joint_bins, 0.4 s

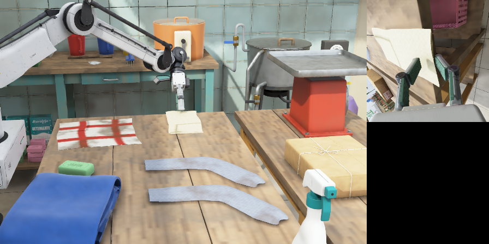R joints -32 65 120 -35 111 26, 759 301 11, -1 -65 -76, 1 76 -65, 31. Torso joints 263. Base. Camera 512 -1582 625, 13 93 -33, 99 -14 0

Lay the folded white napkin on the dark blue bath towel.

128 128 128 128 128 128 1 128 128 128 128
